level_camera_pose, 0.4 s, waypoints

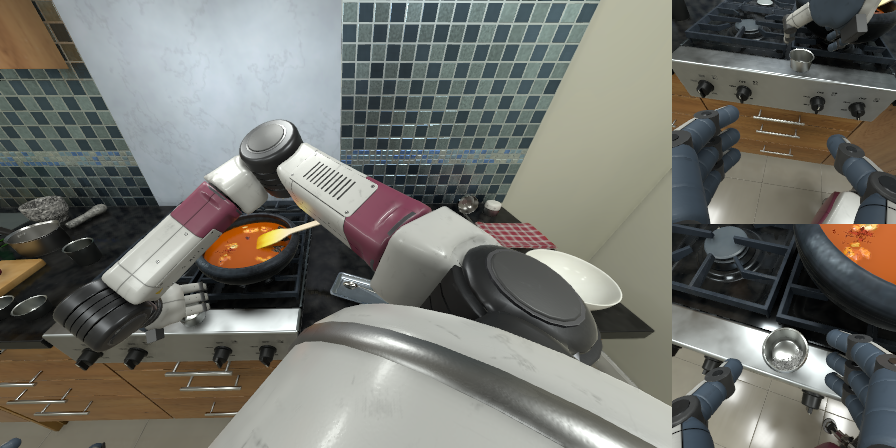R -363 448 317, -24 77 59, 92 0 38, 80, tips 0 -49 145, 23 48 147, 0 48 147, -23 47 147. L -386 433 62, -9 53 84, 99 0 10, 83, tips 0 51 145, 23 -50 147, 0 -50 147, -23 -50 147. Camera 1472, 0 57 82, 100 0 0
R409612329476577559592500538080t500500500i500500500m500500500r500500500 L404608266491553584599500510083t500500500i500500500m500500500r500500500

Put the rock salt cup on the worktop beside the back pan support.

R407623336476577559592500538080 L404608266491553584599500510084
